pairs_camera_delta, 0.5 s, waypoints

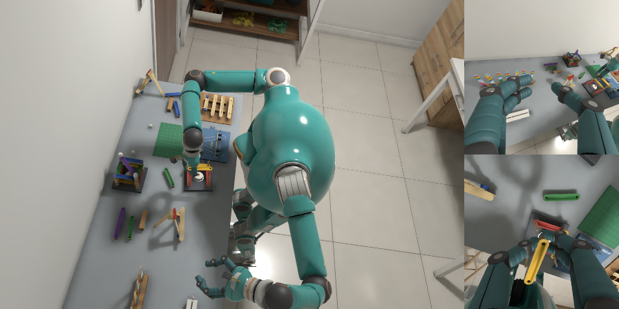R -172 61 1504, -15 50 85, -44 -81 40, 3, tips 0 -11 144, 12 9 146, -12 9 146. L -73 334 1047, -80 -8 59, 41 -80 44, 30, tips 0 24 146, 12 -23 147, -12 -23 147. Base. Camera 1421, 14 -57 -81

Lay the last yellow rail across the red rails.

R: position x=+3 y=+10 z=+2 rotation rx=+0.5 ry=-0.3 rz=+1.0 grip=-3 thumb thumb_x=+0 thumb_y=+24 thumb_z=-14 index index_x=+0 index_y=-19 index_z=-9 middle middle_x=+0 middle_y=-18 middle_z=-10 | L: grip=-1 thumb thumb_x=+0 thumb_y=+0 thumb_z=+0 index index_x=+0 index_y=+1 index_z=+0 middle middle_x=+0 middle_y=+1 middle_z=+0 | base forward=+0 left=+0 turn_left=+0.0
